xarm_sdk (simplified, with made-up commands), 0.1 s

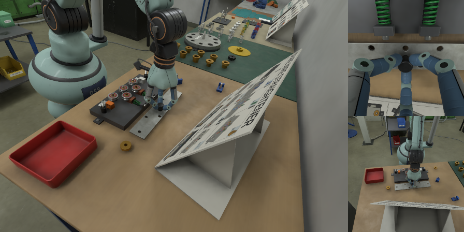R 438 -81 33, -1 0 -100, 49 87 -1, 16, tips 0 -15 145, 12 7 145, -16 10 146. Base. Camera 650 -495 423, -26 68 -68, 88 45 12
arm.set_servo_cartesian([437.8, -80.6, 32.8, -179.6, -0.2, 150.6])
arm.set_gripper_position(95)
arm.move_thumb(0.0, -15.2, 145.2)
arm.move_index(11.9, 7.0, 145.2)
arm.move_middle(-16.1, 9.8, 146.0)
base.move(0.0, 0.0, 0.0)

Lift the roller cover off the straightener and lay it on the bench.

arm.set_servo_cartesian([437.9, -80.6, 29.7, -179.7, -0.1, 150.6])
arm.set_gripper_position(137)
arm.move_thumb(0.0, 12.5, 127.4)
arm.move_index(-20.8, -11.0, 116.5)
arm.move_middle(18.9, -12.2, 116.1)
base.move(-0.1, -0.1, 0.0)
